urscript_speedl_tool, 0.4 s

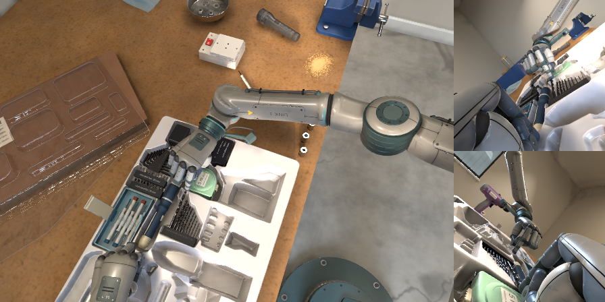R -108 659 230, -36 77 -53, -42 -64 -65, 0, tips 21 45 80, 19 45 118, 6 37 88, -8 32 78, -20 32 71. L -195 660 75, 4 89 45, -11 45 -89, 0, tips 22 -45 80, 19 -46 118, 6 -36 86, -9 -32 78, -20 -32 71. Camera 738, -2 90 44, 100 2 0

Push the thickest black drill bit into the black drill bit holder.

speedl(in_tool([0.001, 0.006, 0.002, 0.00, 0.00, 0.00]), a=5) # right
rq_move(255) # right
set_thumb([0.000, 0.000, 0.000]) # right
set_index([-0.001, 0.015, 0.002]) # right
set_middle([0.000, 0.000, 0.000]) # right
set_ring([0.000, 0.000, 0.000]) # right
set_little([0.000, 0.000, 0.000]) # right
speedl(in_tool([0.000, 0.000, 0.000, 0.00, 0.00, 0.00]), a=5) # left
rq_move(255) # left
set_thumb([0.000, 0.000, 0.000]) # left
set_index([0.000, 0.000, 0.000]) # left
set_middle([0.000, 0.000, 0.000]) # left
set_ring([0.000, 0.000, 0.000]) # left
set_little([0.000, 0.000, 0.000]) # left
